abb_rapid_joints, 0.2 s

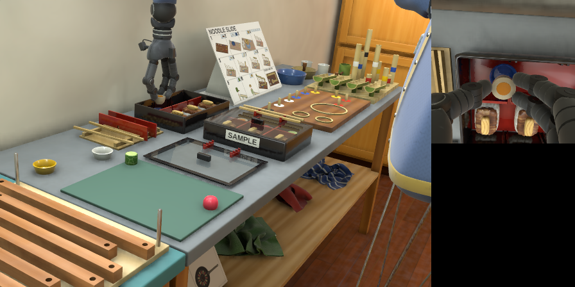R joints 108 36 -125 80 -68 18 -125, 897 -360 86, 0 0 -100, -20 -98 0, 28, tips 0 -27 177, 15 23 178, -15 24 178. Torso joints 658. Camera 196 1080 520, 30 -89 -35, -93 -35 8
MoveAbsJ [107.6,36.3,-125.3,80.3,-67.7,17.6,-125.3], vmax, fine, tool0;
g_MoveTo 28.0;
Set_thumb [0.0,-27.2,176.6];
Set_index [15.2,22.6,177.9];
Set_middle [-15.2,24.1,178.3];
Set_torso [658.4];

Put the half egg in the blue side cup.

MoveAbsJ [106.0,36.1,-125.3,79.8,-66.5,16.6,-125.1], vmax, fine, tool0;
g_MoveTo 13.3;
Set_thumb [0.0,-24.4,175.9];
Set_index [15.2,21.4,177.3];
Set_middle [-15.2,21.3,177.7];
